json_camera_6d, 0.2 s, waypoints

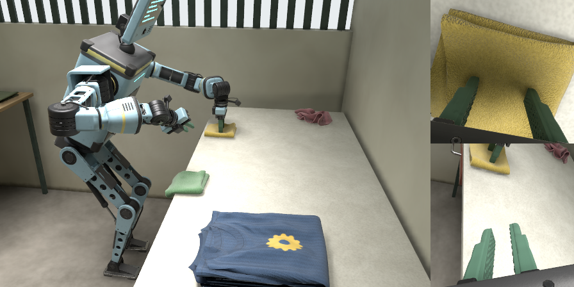R -109 -65 1504, 47 21 85, 81 -48 -33, 20. L 32 -80 1902, 1 91 43, -13 42 -90, 56. Base. Camera 1540, 0 -91 -41
{"right": {"position": [-0.109, -0.065, 1.504], "rotation": [-0.343, -0.848, 0.404, 0.811, -0.484, -0.329], "gripper": 0.020}, "left": {"position": [0.032, -0.080, 1.902], "rotation": [0.991, 0.045, -0.123, -0.131, 0.423, -0.897], "gripper": 0.056}, "base": [0.000, 0.000, 0.000]}

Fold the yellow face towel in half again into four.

{"right": {"position": [-0.109, -0.065, 1.504], "rotation": [-0.343, -0.848, 0.404, 0.811, -0.484, -0.329], "gripper": 0.020}, "left": {"position": [0.027, -0.084, 1.913], "rotation": [0.991, 0.047, -0.123, -0.131, 0.424, -0.896], "gripper": 0.056}, "base": [0.000, 0.000, 0.000]}
